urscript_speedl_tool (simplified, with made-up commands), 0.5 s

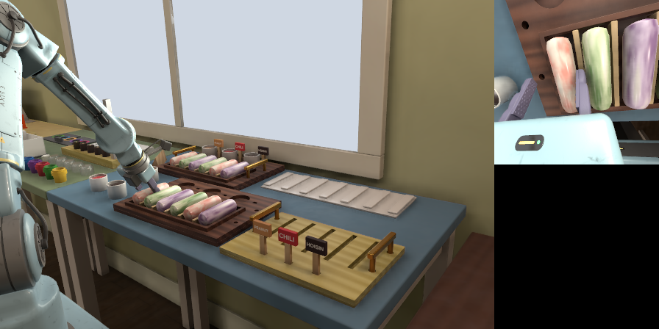R -263 366 1011, 29 87 39, 80 0 -60, 66. Base. Camera 415, -1 29 96, 100 5 0

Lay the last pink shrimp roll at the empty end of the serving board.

speedl(in_tool([0.000, 0.035, -0.073, -0.01, -0.11, 0.01]), a=5)
rq_move(21)
set_base([0.000, 0.000, 0.000])
